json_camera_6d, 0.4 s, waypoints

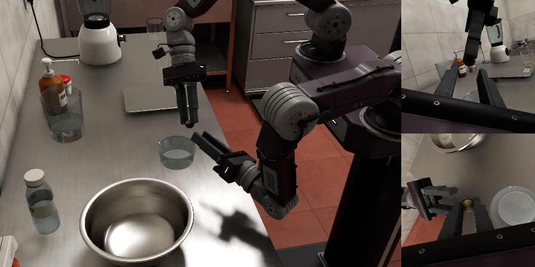R -30 -38 1104, 10 99 -2, -82 10 56, 20. L 2 11 1085, -70 -56 44, 56 -4 83, 34. Camera 786, 2 -81 -59
{"right": {"position": [-0.030, -0.038, 1.104], "rotation": [-0.563, 0.044, -0.826, -0.820, 0.096, 0.564], "gripper": 0.020}, "left": {"position": [0.002, 0.011, 1.085], "rotation": [0.446, -0.826, -0.343, 0.560, -0.041, 0.827], "gripper": 0.034}}

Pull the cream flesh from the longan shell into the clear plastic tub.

{"right": {"position": [-0.030, -0.038, 1.104], "rotation": [-0.563, 0.044, -0.826, -0.820, 0.098, 0.564], "gripper": 0.019}, "left": {"position": [-0.007, 0.003, 1.091], "rotation": [0.446, -0.826, -0.343, 0.560, -0.041, 0.827], "gripper": 0.031}}
